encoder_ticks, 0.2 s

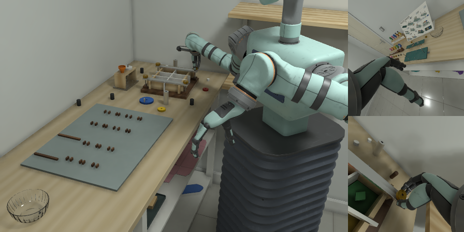R joints -27 36 70 87 49 -119 108, -57 -760 92, 0 1 -100, -74 -67 -1, 22, tips 11 21 105, 20 56 105, 5 54 106. L joints 72 88 -44 113 108 -93 73, 483 315 361, 0 0 -100, -100 0 0, 81, tips 13 10 103, 18 -89 104, 3 -90 105. Torso joints 293. Base. Camera 876 921 828, -38 -79 -48, -91 42 2
1739,2462,2842,3041,2600,690,3282,22,11,21,105,20,56,105,5,54,106,2867,3050,1552,3335,3279,989,2883,81,13,10,103,18,-89,104,3,-90,105,293,0,0,2048

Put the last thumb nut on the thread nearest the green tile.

1639,2434,2821,3094,2644,903,3028,26,11,18,104,20,58,105,5,56,105,2866,3050,1552,3334,3279,989,2882,81,13,10,103,18,-89,104,3,-90,105,293,0,0,2048
